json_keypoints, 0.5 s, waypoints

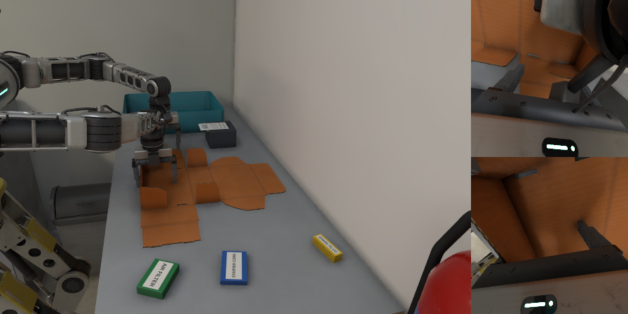R 442 101 13, 2 0 -100, 100 -1 2, 104. L 470 199 87, -1 0 -100, -100 1 1, 95. Base. Camera 439 -877 562, 24 87 -43, 97 -25 3
{"right": {"points": [439.0, 101.0, 133.4, 379.7, 101.5, 12.0, 503.8, 99.9, 14.8]}, "left": {"points": [471.6, 198.7, 206.6, 412.8, 199.6, 87.3, 527.4, 198.0, 85.9]}, "base": [0.0, 0.0, 0.000]}

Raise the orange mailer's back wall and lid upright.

{"right": {"points": [442.8, 100.9, 116.2, 380.2, 101.2, -3.8, 505.3, 99.9, -3.8]}, "left": {"points": [518.8, 199.0, 224.9, 458.5, 199.9, 104.8, 579.7, 198.2, 105.0]}, "base": [0.1, 0.1, 0.000]}
